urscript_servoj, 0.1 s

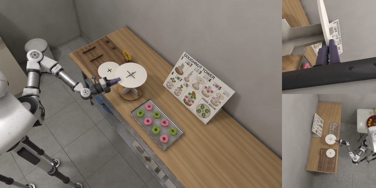R joints -53 102 104 139 11 -66 -20, 753 -151 192, 94 -35 0, 0 0 100, 4. Torso joints 608. Base. Camera 200 -716 1247, 45 31 -84, 63 -77 6
servoj([-0.9326, 1.7803, 1.8116, 2.4331, 0.1918, -1.1522, -0.3458])
rq_move(245)
set_torso([0.608])
set_base([0.000, 0.000, 0.0000])

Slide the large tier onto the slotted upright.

servoj([-0.9281, 1.7709, 1.8281, 2.4303, 0.2144, -1.1581, -0.3508])
rq_move(254)
set_base([0.000, 0.000, -0.0001])
